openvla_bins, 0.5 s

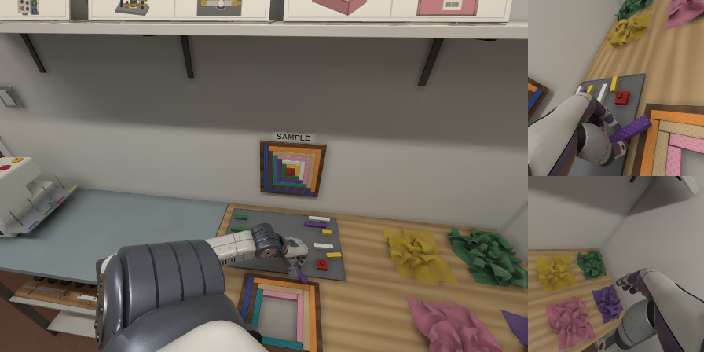R 448 46 308, 0 81 58, 86 -30 42, 96, tips 15 -12 123, 21 106 124, 4 106 125, -13 107 122, -28 104 102. L 105 298 743, 4 81 59, -84 35 -42, 6, tips 15 -31 124, 16 -60 126, 7 -44 66, -10 -42 59, -22 -41 53. Base. Camera 739, 0 -81 -58

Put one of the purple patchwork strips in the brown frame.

128 128 128 128 128 128 255 128 128 128 128 128 128 128 128 128 128 128 128 128 128 128 89 161 83 125 187 170 0 128 128 128 128 127 128 127 128 128 128 128 127 129 128 127 128 128 128
